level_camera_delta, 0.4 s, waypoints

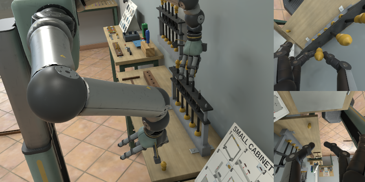R -3 621 724, -9 86 50, -98 1 -19, 24, tips 0 -22 145, 23 102 129, 0 20 147, -23 103 129. L 207 495 1050, 0 100 0, 55 0 83, 15, tips 0 17 144, 23 -79 144, 0 -16 146, -23 -80 144. Base. Camera 1618, -4 48 88, 100 8 0

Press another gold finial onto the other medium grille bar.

R500500500500500500499t500500500m500499500 L500509499500500500485t500471485i500501501m500543472r500502501 B500500500
